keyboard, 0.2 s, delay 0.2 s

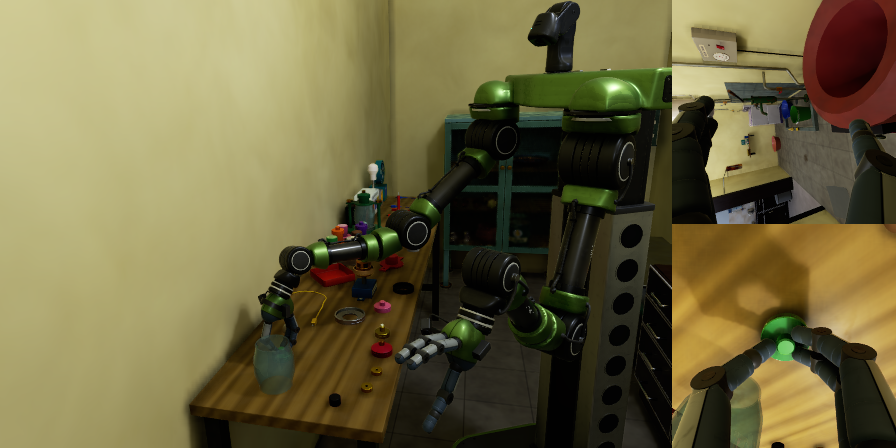R -178 657 1137, 0 100 0, 73 0 69, 15, tips 0 -17 145, 12 16 146, -12 15 147. L 106 459 643, -71 33 -62, 25 94 22, 126, tips 0 75 145, 12 -74 147, -12 -74 147. Base. Camera 690, -1 28 96, 100 5 0

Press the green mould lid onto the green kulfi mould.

R> x4 thumb 0 -4 0 index 0 -1 0 middle 0 3 0
